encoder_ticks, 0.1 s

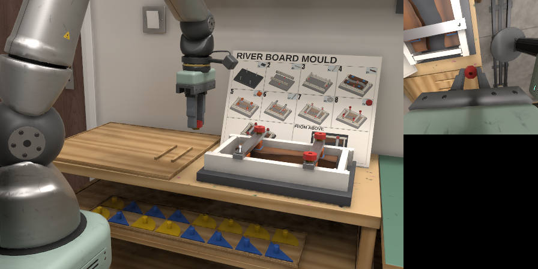R joints 43 15 31 116 -9 52 -92, 447 -120 144, 0 0 -100, -100 10 0, 28. Torso joints 472. Base. Camera -430 -472 375, 90 35 -27, 36 -93 2
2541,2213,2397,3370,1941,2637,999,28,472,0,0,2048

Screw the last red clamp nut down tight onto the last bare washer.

2596,2232,2413,3335,1927,2659,776,0,472,0,0,2048
